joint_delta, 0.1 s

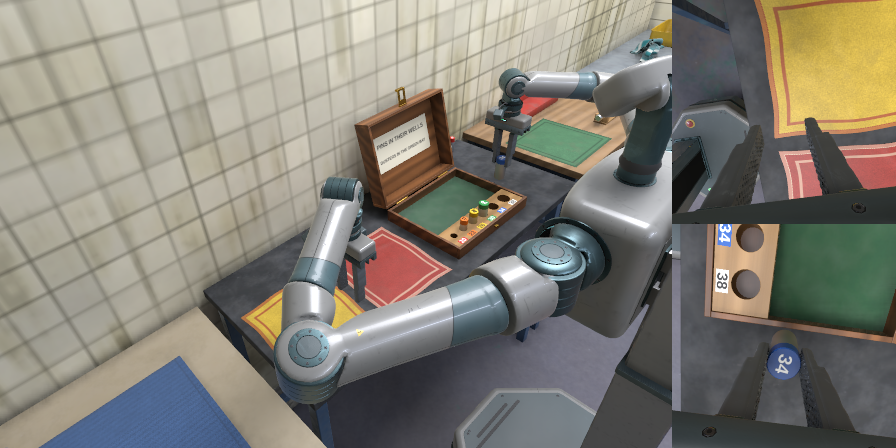R joints 87 65 -79 115 92 -98 -40, 523 -382 125, 0 0 -100, 100 0 0, 33. L joints 89 73 -74 130 100 -101 -32, 430 378 162, 0 -1 -100, 100 0 0, 46. Torso joints 668. Base. Camera -148 863 933, 62 -49 -61, -67 -74 -8

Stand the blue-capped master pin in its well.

R499461506578516498618490 L500500500500499500500500 B500500500
